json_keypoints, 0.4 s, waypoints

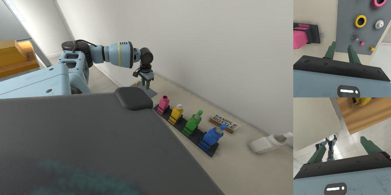R 352 -363 251, 0 -1 -100, 0 -100 1, 110. L 400 519 125, -1 0 -100, -7 100 0, 38. Base. Head 58 47. Camera 132 68 561, 36 59 -73, 85 -52 0
{"right": {"points": [351.8, -362.3, 370.7, 352.0, -297.9, 250.4, 352.1, -427.9, 251.1]}, "left": {"points": [401.8, 518.8, 244.8, 398.4, 548.4, 125.0, 402.3, 490.2, 124.7]}, "base": [0.0, 0.0, 0.000], "head": [1.020, 0.812]}

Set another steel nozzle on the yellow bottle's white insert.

{"right": {"points": [351.8, -362.3, 371.1, 352.2, -298.0, 250.7, 352.2, -428.0, 251.5]}, "left": {"points": [386.7, 581.9, 190.0, 379.9, 611.6, 70.4, 389.9, 554.2, 69.7]}, "base": [0.1, 0.0, 0.000]}
